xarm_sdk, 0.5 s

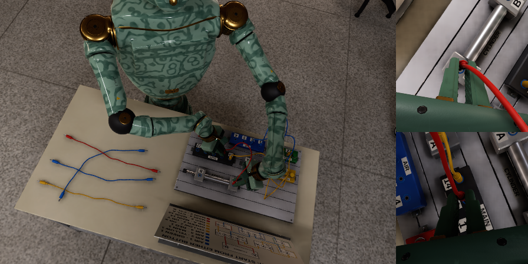R 433 163 908, 34 47 -82, 79 -61 -2, 10. L 574 185 908, -5 -49 -87, -99 11 0, 10. Base. Camera 831 -144 2083, -39 17 -90, 23 97 9
right.set_servo_cartesian([432.6, 163.0, 908.2, -178.4, -35.1, 51.4])
right.set_gripper_position(80)
left.set_servo_cartesian([574.0, 184.8, 907.8, -179.7, -29.5, -96.3])
left.set_gripper_position(78)
base.move(0.0, 0.0, 0.0)

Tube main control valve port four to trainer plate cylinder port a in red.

right.set_servo_cartesian([434.8, 160.1, 899.1, -178.6, -34.4, 51.5])
right.set_gripper_position(3)
left.set_servo_cartesian([572.8, 190.1, 900.3, -180.0, -29.0, -96.1])
left.set_gripper_position(0)
base.move(0.1, 0.0, 0.0)
